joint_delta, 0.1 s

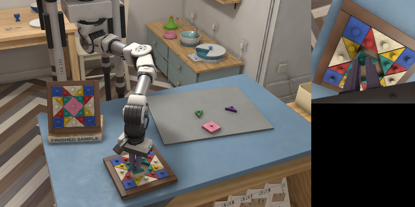R joints -25 97 101 58 79 85 15, 902 -35 65, -1 1 -100, -73 -69 0, 11. Torso joints 678. Base. Camera 1786 -343 936, -77 33 -54, 39 92 1

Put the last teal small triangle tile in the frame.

R502498501498501498500489 B500500500
